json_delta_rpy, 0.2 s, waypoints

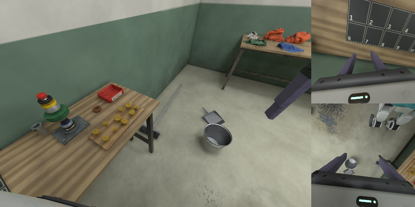R 399 -301 326, 0 0 -100, 0 100 0, 128. L 70 747 129, -1 10 -99, -100 -1 1, 58. Base. Camera 151 17 546, 70 15 -70, 21 -98 0

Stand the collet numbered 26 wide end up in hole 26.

{"right": {"position": {"x": -0.3, "y": -0.4, "z": 0.0}, "rotation": {"roll": 0.0, "pitch": 0.1, "yaw": 0.0}}, "left": {"position": {"x": -0.5, "y": -0.3, "z": 0.5}, "rotation": {"roll": 0.1, "pitch": -0.1, "yaw": 0.0}}, "base": {"forward": 44.3, "left": -2.5, "turn_left": -6.2}}
